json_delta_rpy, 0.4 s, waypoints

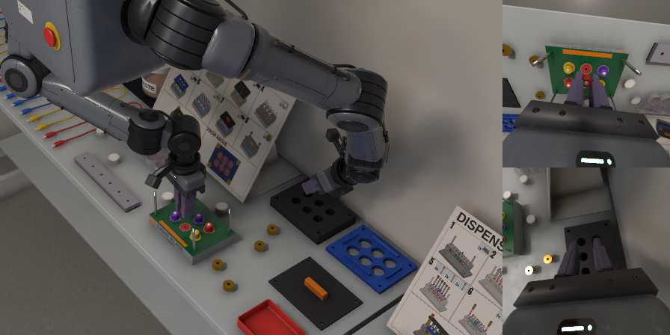R 482 -133 94, 0 66 -75, 100 0 0, 29. L 194 -17 91, 0 0 -100, 9 100 0, 17. Base. Camera -608 -1149 1381, 51 58 -64, 77 -63 4

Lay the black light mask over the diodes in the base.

{"right": {"position": {"x": 0.2, "y": -0.8, "z": 0.0}, "rotation": {"roll": -0.1, "pitch": -0.2, "yaw": 0.0}}, "left": {"position": {"x": 0.4, "y": 0.4, "z": -6.7}, "grip": 0.00}, "base": {"forward": -0.2, "left": 0.1, "turn_left": 0.0}}
